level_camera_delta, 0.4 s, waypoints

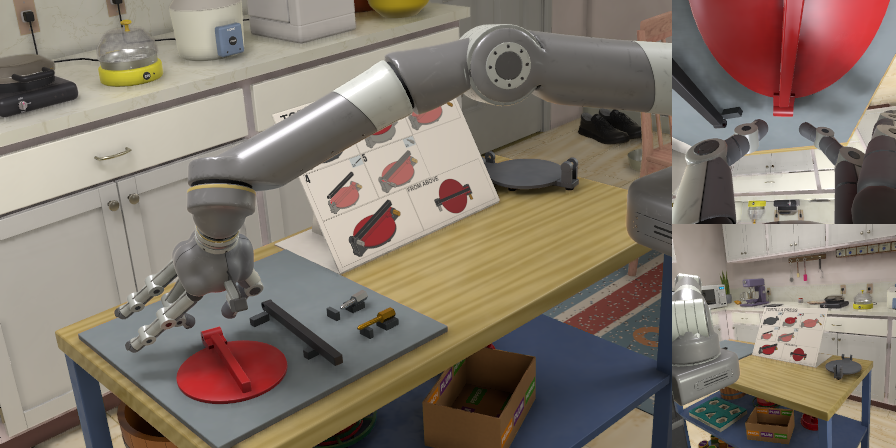R -249 668 1238, -24 88 42, -91 -4 -42, 42, tips 0 -34 175, 30 122 159, 0 31 178, -30 122 159. Camera 734, -3 40 92, 100 8 0

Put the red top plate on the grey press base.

R499529500500500501501t500500500i500504496m500500500r500504496
